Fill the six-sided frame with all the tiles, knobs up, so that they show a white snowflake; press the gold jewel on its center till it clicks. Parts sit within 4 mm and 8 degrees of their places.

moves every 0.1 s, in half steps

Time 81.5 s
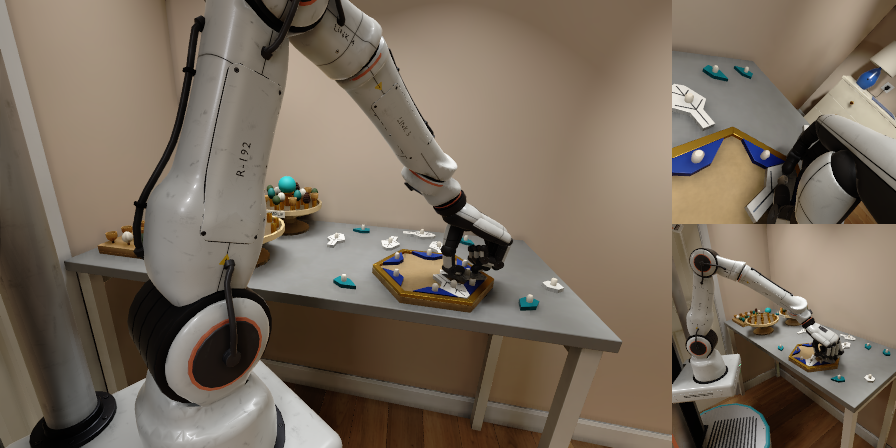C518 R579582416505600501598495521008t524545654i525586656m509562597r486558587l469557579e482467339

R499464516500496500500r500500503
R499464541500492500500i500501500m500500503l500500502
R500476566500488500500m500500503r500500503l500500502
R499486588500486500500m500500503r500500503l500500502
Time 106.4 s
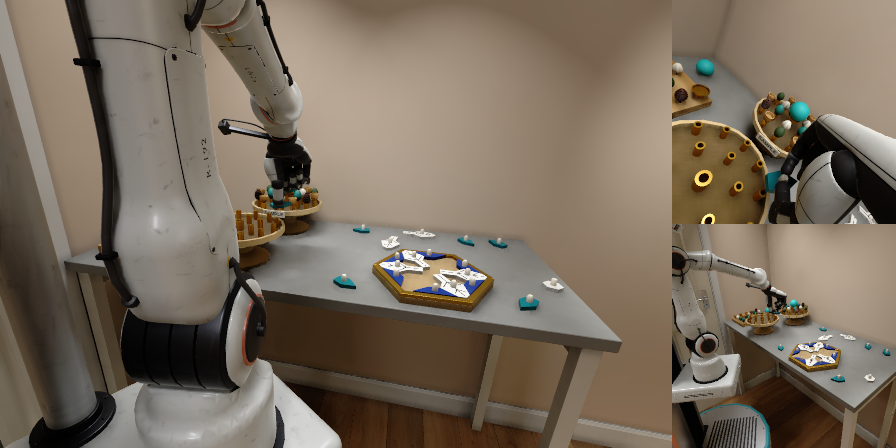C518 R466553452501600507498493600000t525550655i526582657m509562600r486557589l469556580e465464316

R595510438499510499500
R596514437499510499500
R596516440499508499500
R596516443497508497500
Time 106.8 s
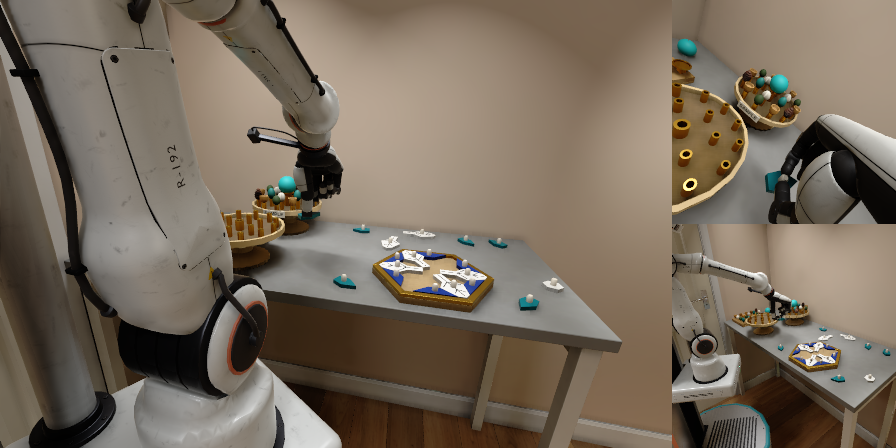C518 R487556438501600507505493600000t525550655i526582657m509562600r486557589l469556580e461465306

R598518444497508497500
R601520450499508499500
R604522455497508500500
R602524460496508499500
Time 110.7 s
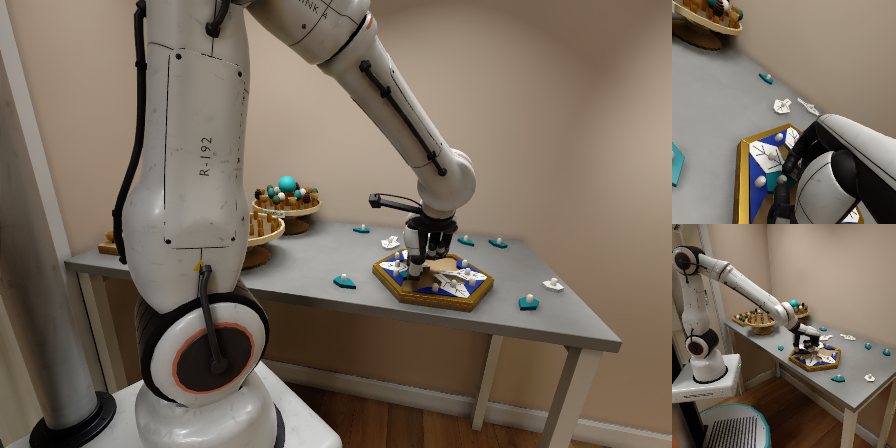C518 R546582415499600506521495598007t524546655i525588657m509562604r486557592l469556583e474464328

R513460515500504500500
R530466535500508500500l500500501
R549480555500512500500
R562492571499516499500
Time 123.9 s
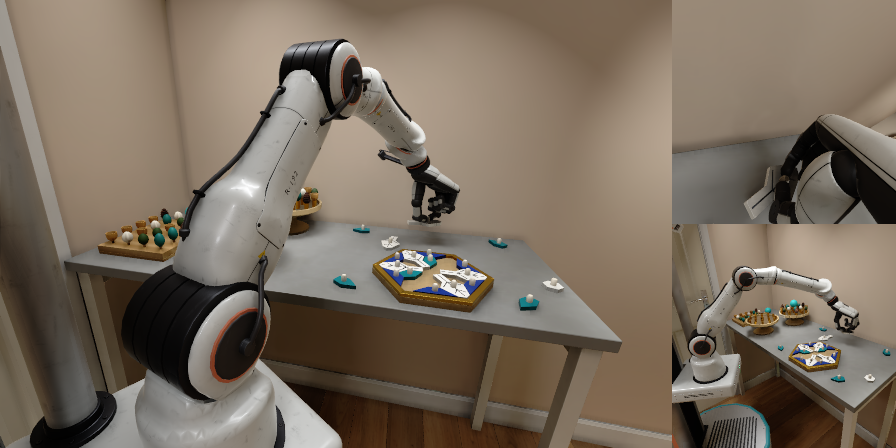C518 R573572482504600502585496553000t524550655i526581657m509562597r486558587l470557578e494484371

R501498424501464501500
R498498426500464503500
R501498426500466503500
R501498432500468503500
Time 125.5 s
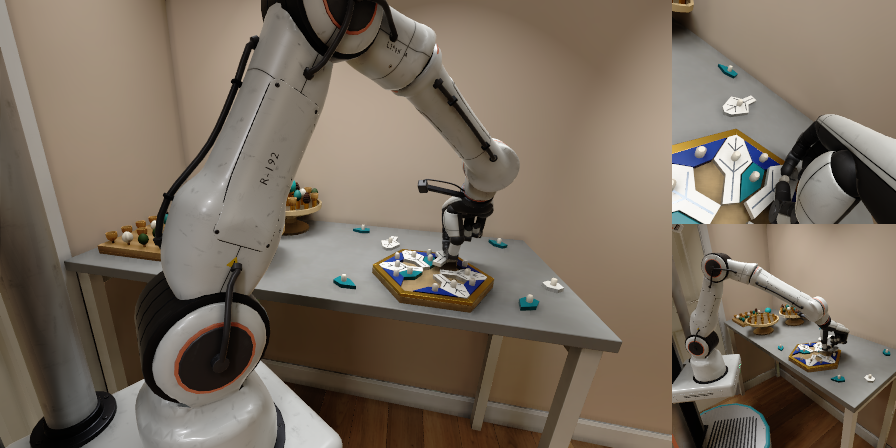C518 R574580435501600504521496598000t524550655i526581657m509562597r486558587l470557578e496472344

hold
hold
R499502499500502500500
R497506500497502500500
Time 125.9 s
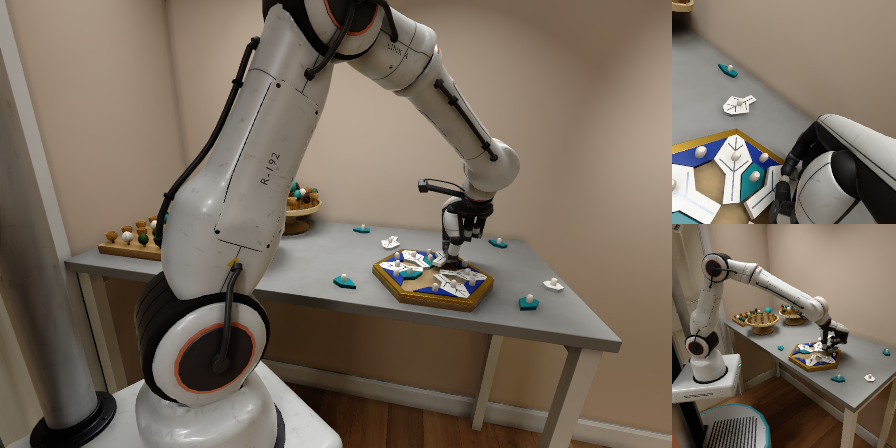C518 R574580435500600504522496598000t524550655i526581657m509562597r486558587l470557578e496472344

R497508500497502500500
R499510499
R500512497
R499510499500498500500r500500499
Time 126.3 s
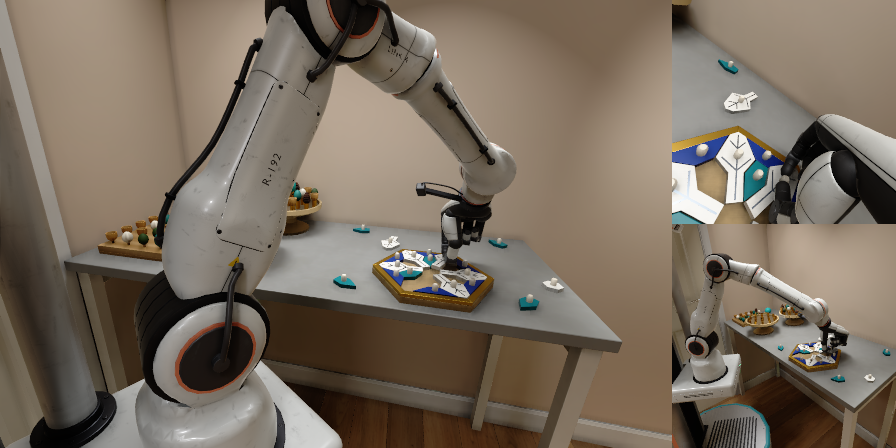C518 R573582435500600502522498597000t524550655i526581657m509562597r486558587l470557578e496472345

R499506499t500501500i500499500r500500499
R499502499t500499500i500501500r500500501
R500500497t500498500r500500501
Rt500498500i500502500
Rt500497500i499503500
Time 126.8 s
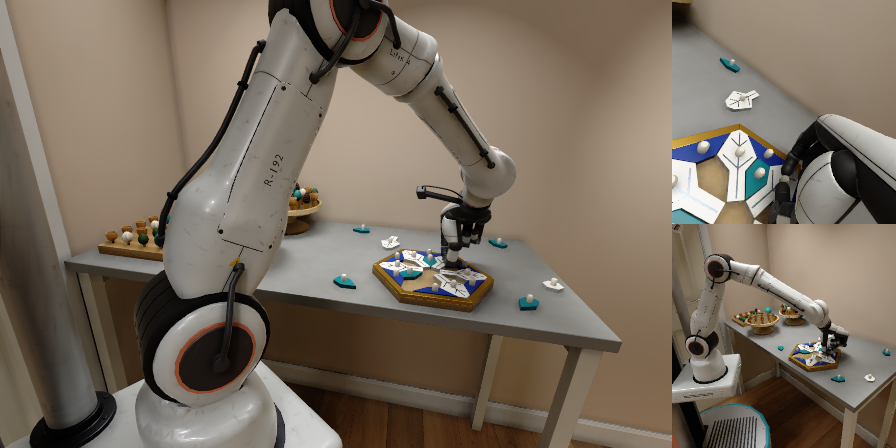C518 R573584435500600502522498598002t524549655i526582656m509562597r486558587l470557578e497473345

Rt500496500i499504500
Rt500496500i499504500
R499498499t500497500i499503500
R499492499t500498500
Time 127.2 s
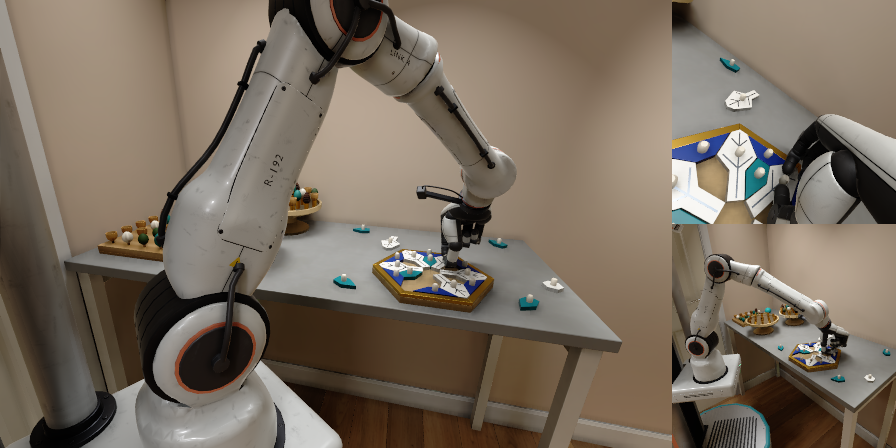C518 R573584435500600502522498598008t524545654i525586656m509562597r486558587l470557578e497473345

R499482499
R492470509t500501500m500500503r500500502l500499502
R482460522t500502500m500500506r500500503l500498503
R464466543m500500503r500499504l500498504
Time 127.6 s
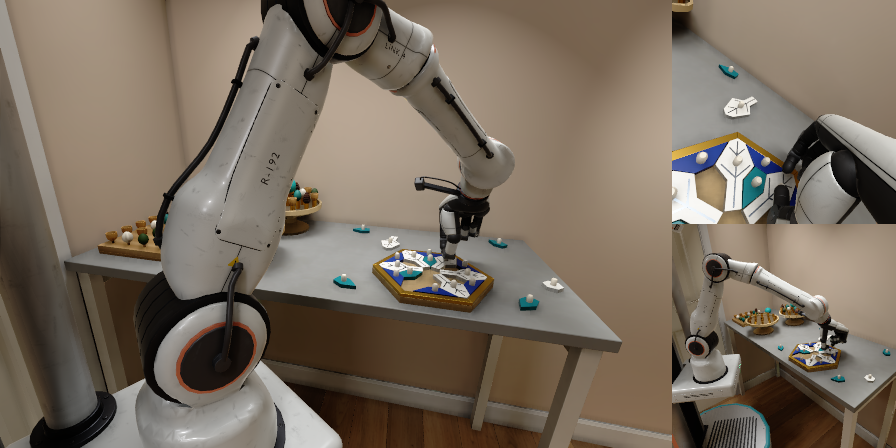C518 R572578438500600502522498598009t524545654i525587656m509562600r487558589l470556580e495472345

R449478565m500500503r499500503l500500502
R437490578501500499500m500500503r499500503l501500502
R433494585l501500502
R433498585503500500500i500499500m499500503r500500502
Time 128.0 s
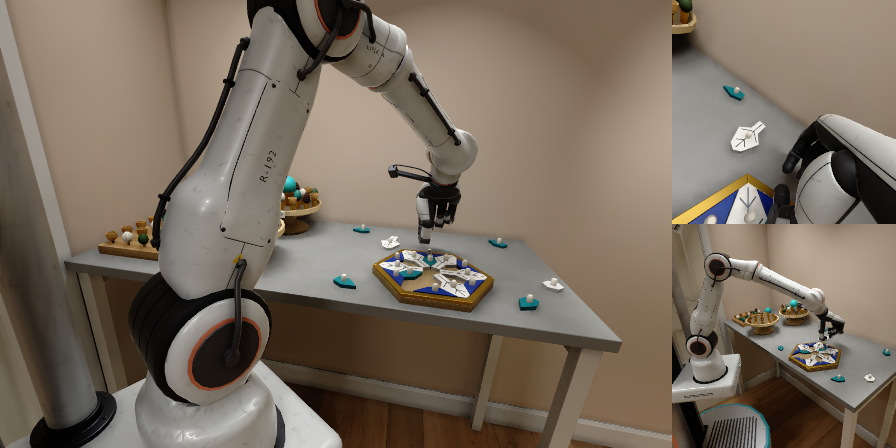C518 R559575454501600502522497598008t524546654i525588656m509562604r486557593l470555583e491472349

R433502585l500500501
R438512574
R450518561
R467522540
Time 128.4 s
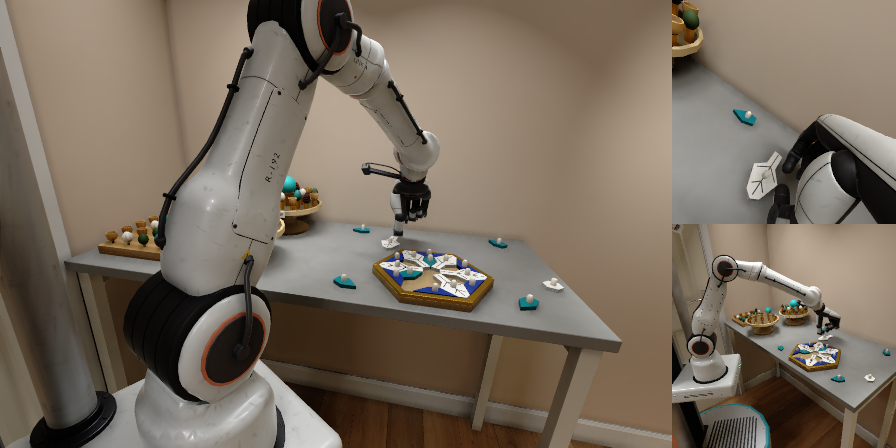C518 R546578470501600503522497598007t524546654i525587657m509561605r486558594l470555584e489474356

R483522520
R494512506
R499504499
hold
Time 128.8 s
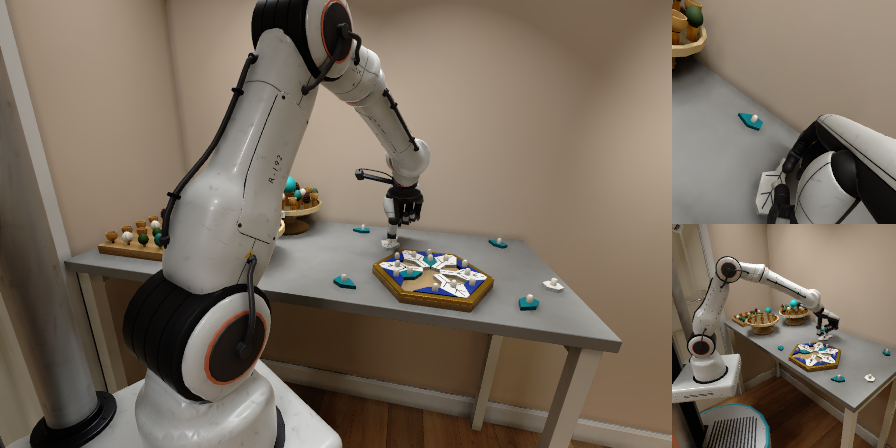C518 R544581473501600503521497598007t524546654i525587657m509561605r486558594l470555584e489475359

R500498497
hold
R500504497
R500512497
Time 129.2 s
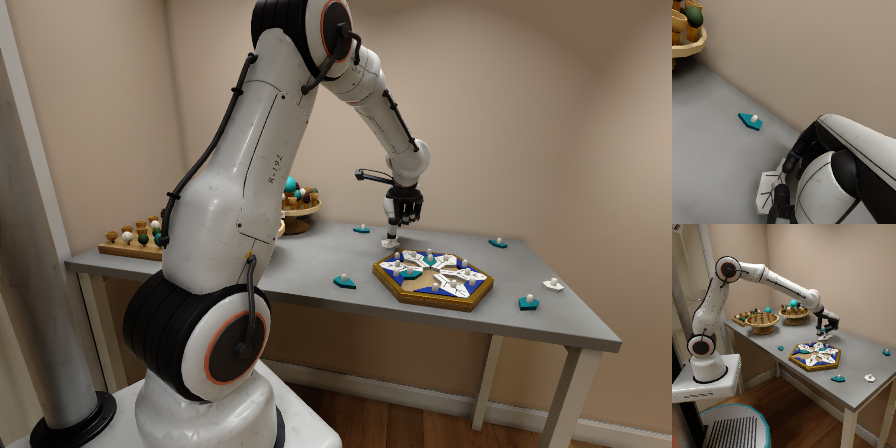C518 R544582473501600504522496598007t524546654i525587657m509561605r486558594l470555584e490475359

R500522497
R500524497t500501500i500499500
R500520497t500505500i500495500
R500514497
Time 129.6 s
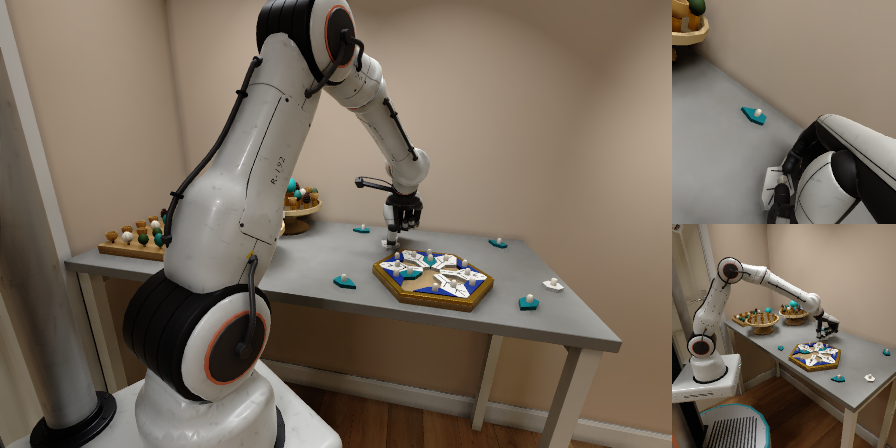C518 R544587473500600504522496598005t524547654i525586657m509561605r486558594l470555584e491476360

R500508497t500504500i500495500
Rt500503500i501494500
hold
Rt500499499i500499499m500501500
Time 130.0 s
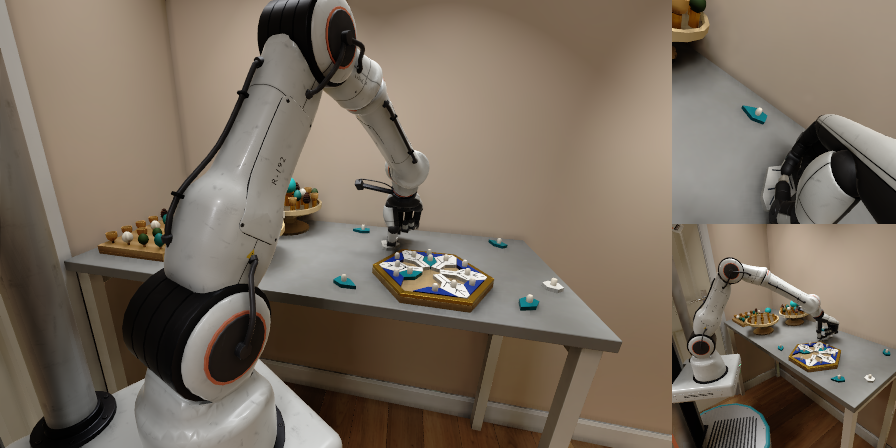C518 R544587473501600504522496598000t524551655i526581657m508561605r486558594l470555584e491476361

R499502499t501500499m500501497r500500497l501501497
Rm500500496r500500496
Rt500502500i500498500m500500495r500500496l501501496
Rm500500496r500500496l500501497
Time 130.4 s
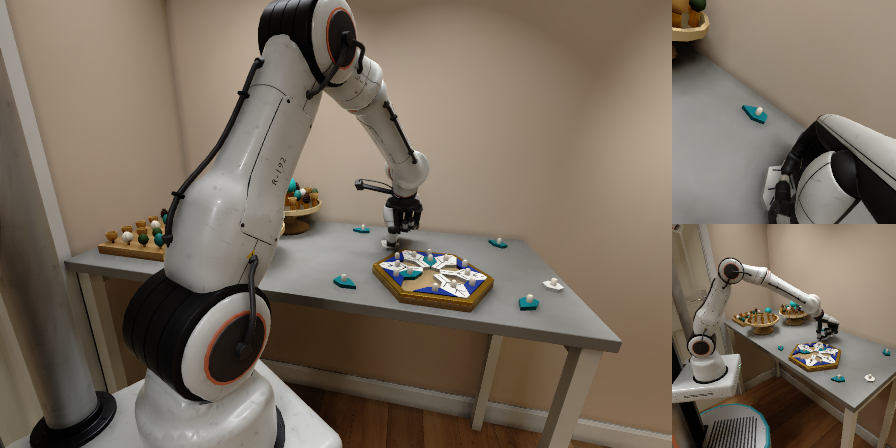C518 R544588473501600504522496598000t524550654i526582656m509562601r486558590l470556581e491476361

Rm500500496r500501497
R500494497r500501498l500500498
R500484497
R500466497
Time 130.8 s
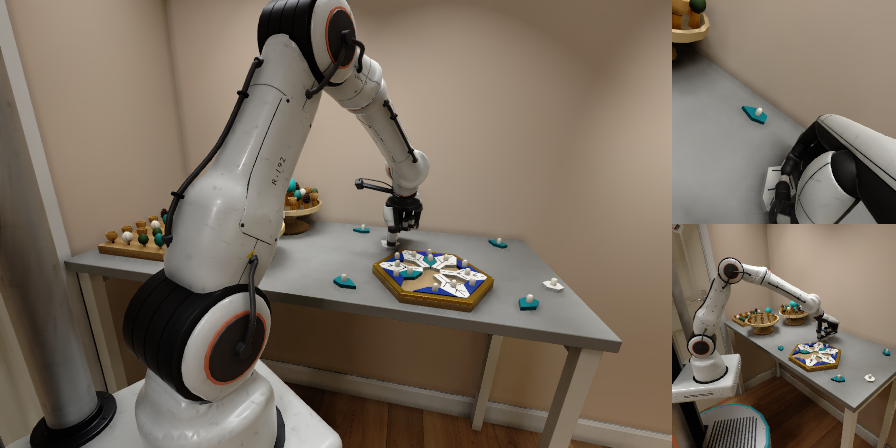C518 R544587473500600504522496598000t524550655i526581657m509562597r486558587l469557578e491476360

R500448497
R501438482500502500500t500503499r500500499
R501436459500506500500
R501454429500510500500
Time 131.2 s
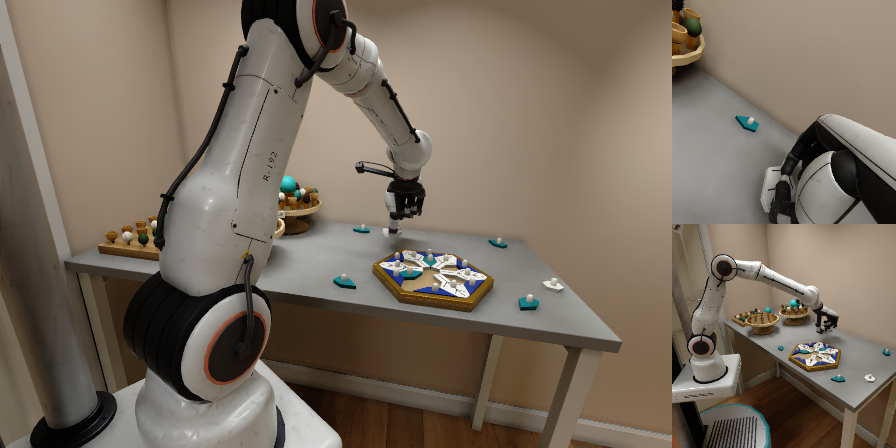C518 R544575469501600504524496597000t524551655i526581657m509562597r486558586l469557578e487472354

R504480407500512500500
R505498394499514501500
R505500391499514501500
R503500390497514500500
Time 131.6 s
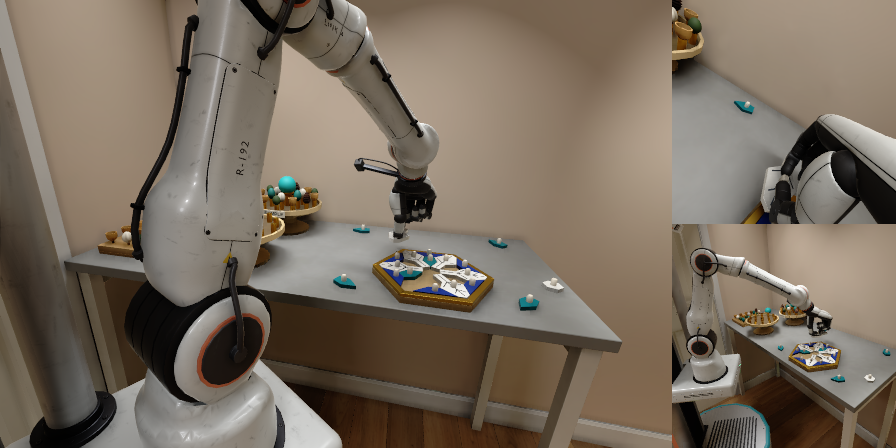C518 R545572448501600505533495594000t524551655i526582657m509562597r486558586l469557578e479466339

R503500392497514500500
R503502392497514500500
R505500391497514500500
R505500391497514500500
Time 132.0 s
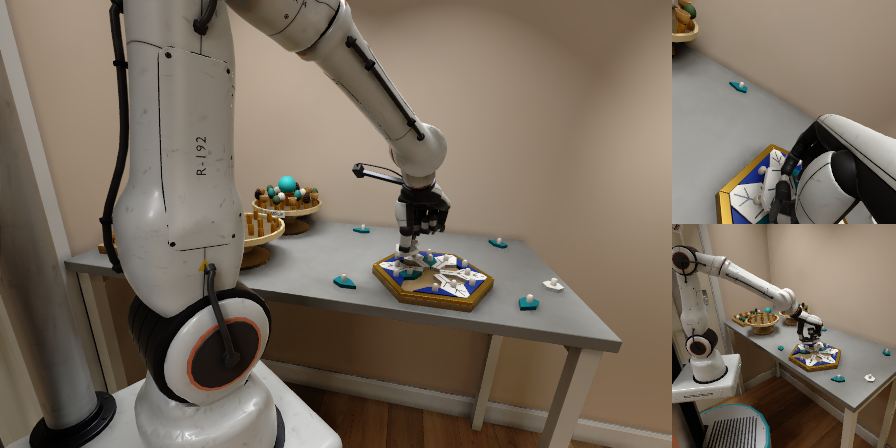C518 R546572425502600505544494590000t524551655i526582657m509562597r486558586l469557578e468464325

R505502394496514502500
R504514412496512502500
R503528436496508502500
R501536465497504500500
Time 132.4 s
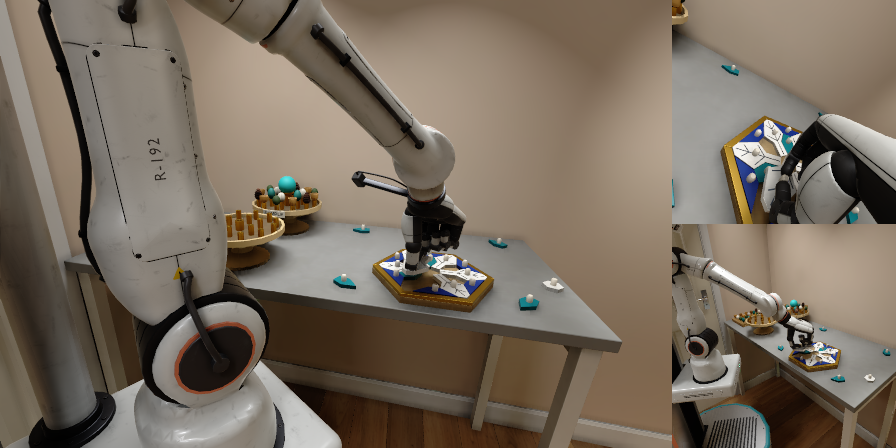C518 R547574407502600505551495586000t524551655i526582657m509562597r486558586l469557578e459464318

R501532484497502500500
R501520496
hold
hold
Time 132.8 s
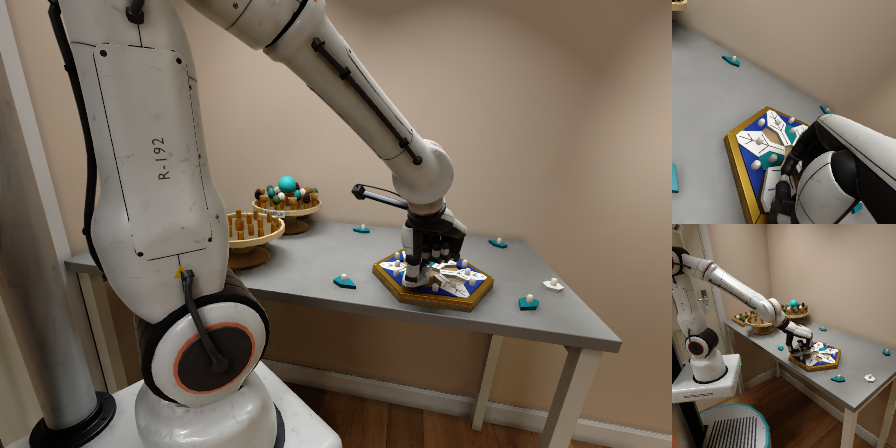C518 R547579405502600504552496585000t524551655i526582657m509562597r486558586l469557578e461464319

hold
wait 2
R500500500
R501500501
hold
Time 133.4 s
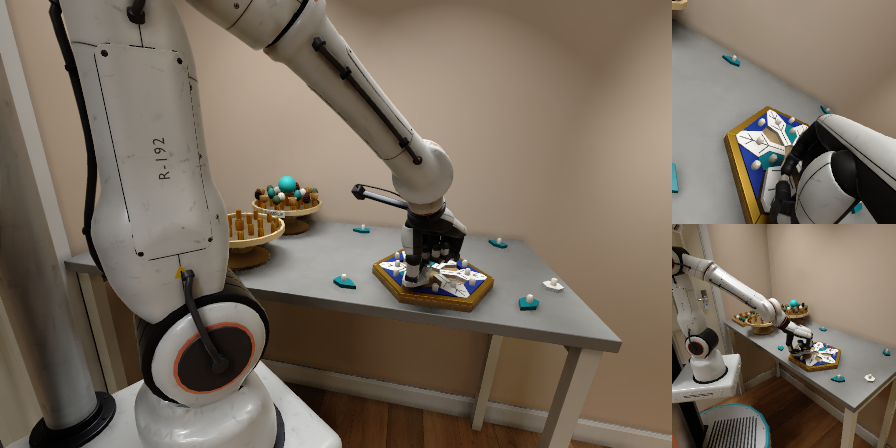C518 R547579405502600504552496585000t524551655i526582657m509562597r486558586l469557578e461464319

hold
R499502499503502500500
R499506499506504500500
R499510499504504498500
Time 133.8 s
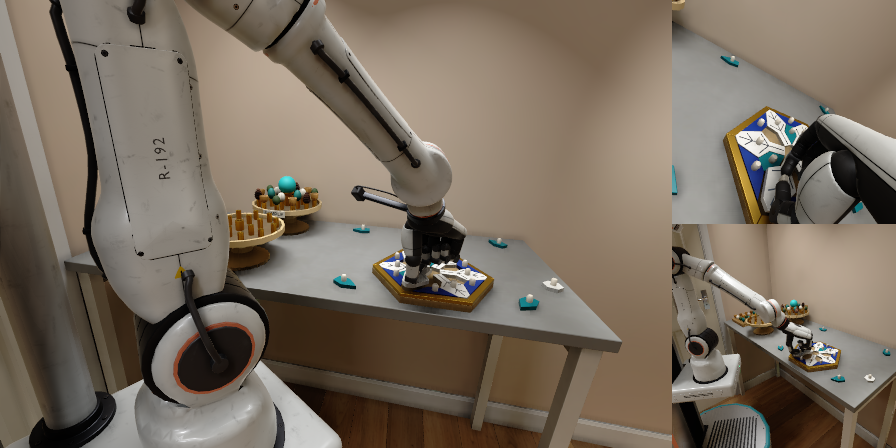C518 R547580405502600505553494584000t524551655i526582657m509562597r486558586l469557578e461464319

R500514497
R497514497
R497510497t501502499
R499506499t500501500i500499500
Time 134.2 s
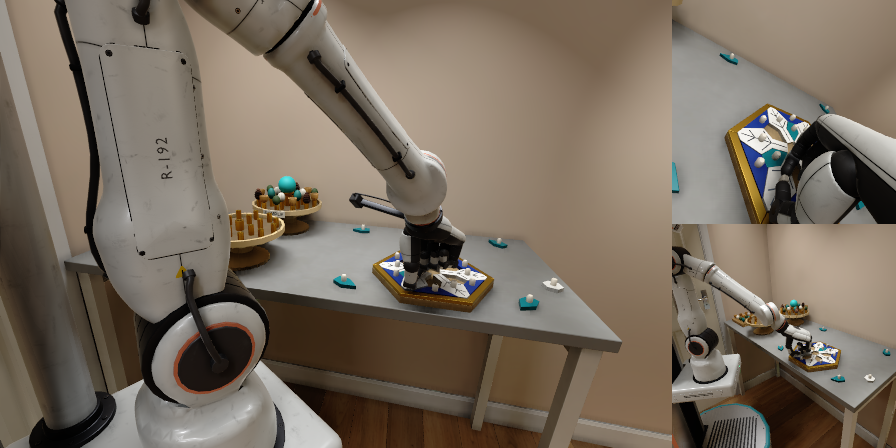C518 R547583405503600506554494584000t524551654i526582657m509562597r486558586l469557578e462464320

R501504499t500499500i500501500
Rt500498500
Rt500498500i500502500
Rt500497500i500503500
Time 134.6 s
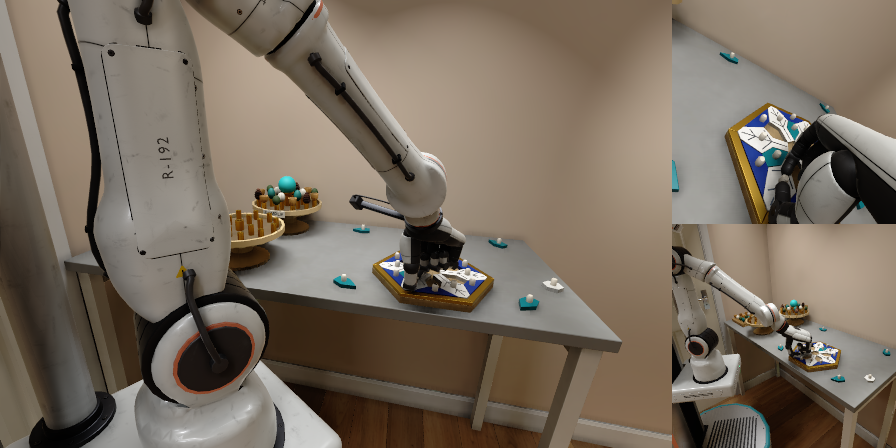C518 R547583405503600506554494584002t524549654i526583657m509562597r486558586l469557578e462464320

Rt500496500i499504500
Rt500496500
Rt500496501
R499492499
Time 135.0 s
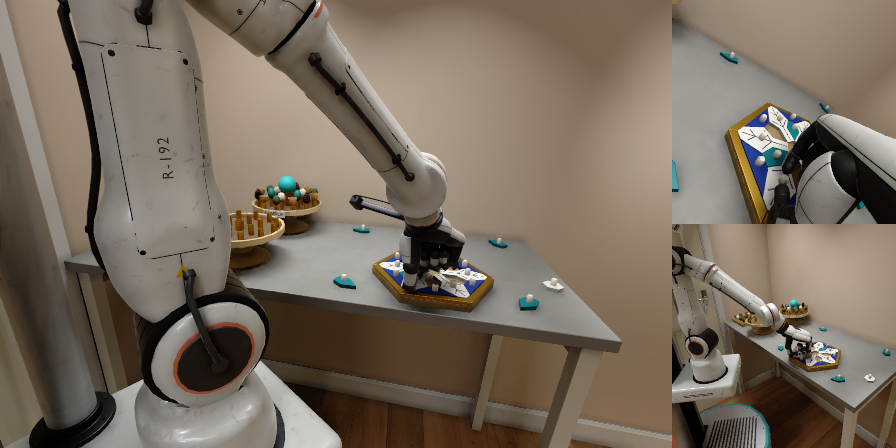C518 R547583405503600506554494584008t524545654i525587657m509562597r486558586l469557578e462464320

R500480500
R513466498500498500500t500501500m500500502r500500502l500500502
R530460495500496500500m500500503r500500503
R558468489500490500500t500502500m500499505r500498504l500500502
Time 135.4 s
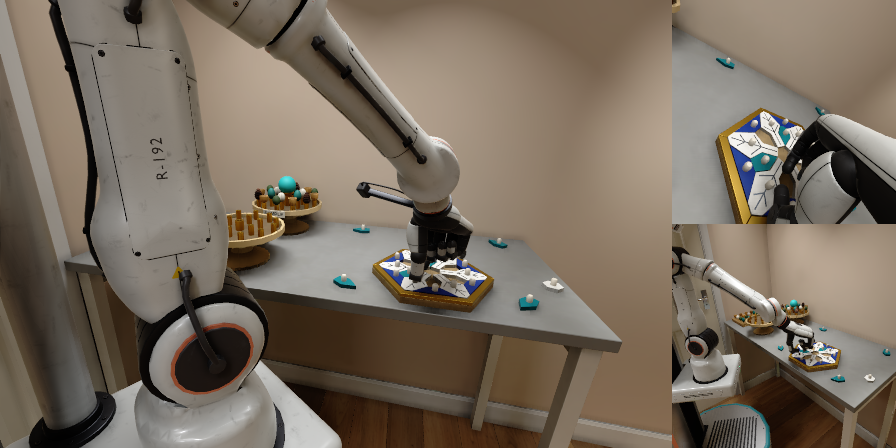C518 R551576404503600506552493585008t524545655i525587657m509562599r486558589l469556580e461464319

R586482483500486500500m500499505r500498504l500500502
R604494481499484501500m500500503r500500503l501500502
R610498481499482501500m500501503r500500503l501500502
R613500481499482499500r500501502l500500502
